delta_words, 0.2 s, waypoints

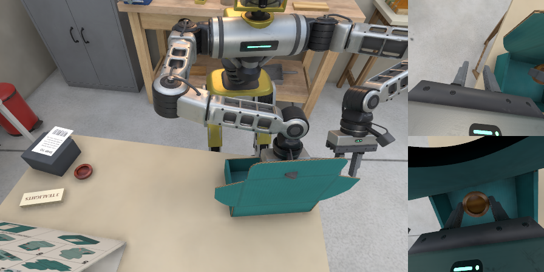R 203 590 319, 2 97 -25, -100 0 -6, 57. L 391 569 351, 2 88 -47, -100 -1 -5, 34. Base. Camera 681, -1 76 65, 100 1 0

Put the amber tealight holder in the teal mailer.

R down 44 near 1 tipaway 0 close 10 L right 0
